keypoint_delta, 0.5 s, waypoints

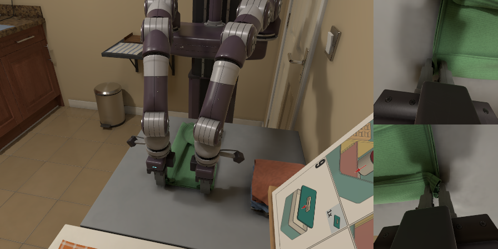R -76 608 626, 2 99 11, -22 11 -97, 15. L 62 609 594, 2 99 11, 22 -11 97, 16. Base. Camera 1424, 0 54 84, 100 -1 0

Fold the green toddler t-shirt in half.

R499503501500501493503500503 L500503501498501492501500504 B500500500
